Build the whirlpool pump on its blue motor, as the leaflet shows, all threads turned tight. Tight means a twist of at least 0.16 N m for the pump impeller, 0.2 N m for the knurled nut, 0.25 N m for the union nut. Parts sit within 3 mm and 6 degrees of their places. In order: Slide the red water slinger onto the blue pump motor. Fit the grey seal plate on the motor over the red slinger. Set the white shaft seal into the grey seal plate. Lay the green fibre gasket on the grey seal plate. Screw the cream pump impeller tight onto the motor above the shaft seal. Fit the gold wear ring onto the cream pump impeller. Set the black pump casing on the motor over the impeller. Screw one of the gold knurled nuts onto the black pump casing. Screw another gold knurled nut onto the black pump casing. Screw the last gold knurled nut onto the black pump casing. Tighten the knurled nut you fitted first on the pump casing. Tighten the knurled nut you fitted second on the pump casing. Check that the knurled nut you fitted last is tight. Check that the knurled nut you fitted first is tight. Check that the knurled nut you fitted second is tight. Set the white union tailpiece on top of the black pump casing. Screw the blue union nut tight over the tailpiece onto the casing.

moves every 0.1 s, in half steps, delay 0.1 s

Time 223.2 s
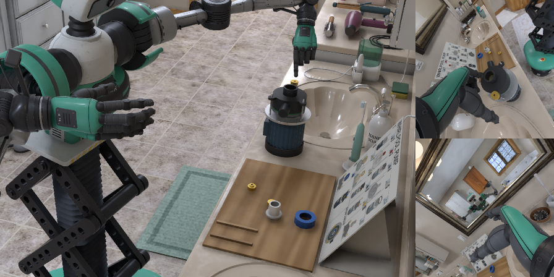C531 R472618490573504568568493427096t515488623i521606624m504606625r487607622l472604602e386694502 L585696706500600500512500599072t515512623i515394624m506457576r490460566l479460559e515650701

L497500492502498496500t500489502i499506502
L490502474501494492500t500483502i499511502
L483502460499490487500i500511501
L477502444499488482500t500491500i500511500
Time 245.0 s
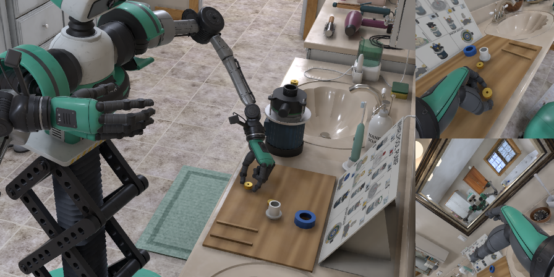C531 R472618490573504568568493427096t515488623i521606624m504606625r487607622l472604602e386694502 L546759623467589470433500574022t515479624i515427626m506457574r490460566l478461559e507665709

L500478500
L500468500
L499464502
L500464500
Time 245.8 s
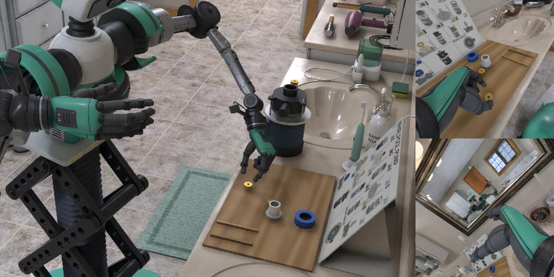C531 R472618490573504568568493427096t515488623i521606624m504606625r487607622l472604602e386694502 L546749624467589470433500574022t515479624i515427626m506457574r490460566l478461559e505661713

hold
Lt500501500i500499500
Lt500508501i501490501m500499509
Lt500520502i503481502m499486535
Lt500526500i505476500m498463547
Lt500524497i506481498m500442538
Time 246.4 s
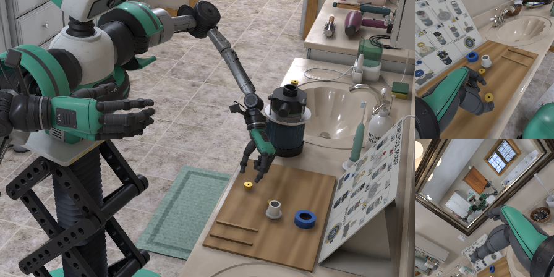C531 R472618490573504568568493427096t515488623i521606624m504606625r487607622l472604602e386694502 L546749624467589470433500574045t515492626i517412627m505452598r490460566l478461559e505661713

Lt500515497i506486497m501456517
Lm502471502
Lm501488499
hold
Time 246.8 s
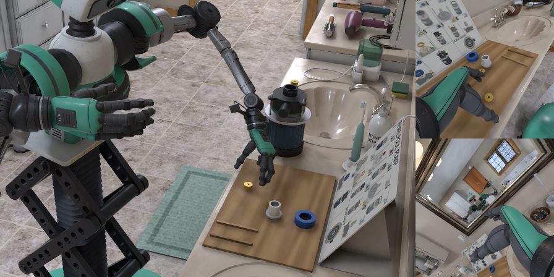C531 R472618490573504568568493427096t515488623i521606624m504606625r487607622l472604602e386694502 L546749624467589470433500574096t515512623i524395624m506400626r490460566l478461559e505661713

Lm500498500
L498498499503496499500t500495501i500505501m500507500
L498496499505490498500t500489501i500511501m500513500
L497494501509484495500t500488501i500512501m500512500
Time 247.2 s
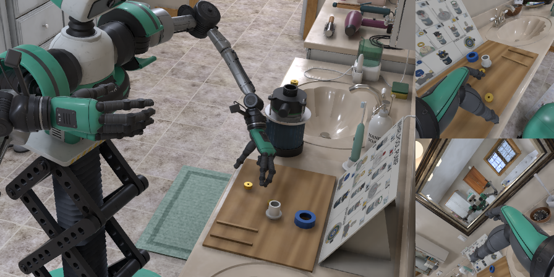C531 R472618490573504568568493427096t515488623i521606624m504606625r487607622l472604602e386694502 L546749624467590470433500574096t515511623i524395625m506395625r490460566l478461559e504661713

L496492500511480494500t500487500i500512500m500512500
L495488498514476493500t500488500i500511500m500512500
L495488496514472493500t500488500i500511500m500512500
L497488497517468492500t500487500i500511500m500512500
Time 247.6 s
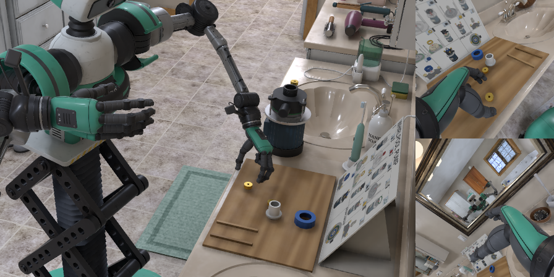C531 R472618490573504568568493427096t515488623i521606624m504606625r487607622l472604602e386694502 L545748624474593473423497564068t515495624i524412626m506412625r490460566l478461559e502660715

L497488497517466490500t500488500i500512500m500511500
L499488497517466490500t500496500i500502500m500502500
L497490497517466490500t500502500i500501500m500501500
L497490497519466491500t500498500i500503500m500502500
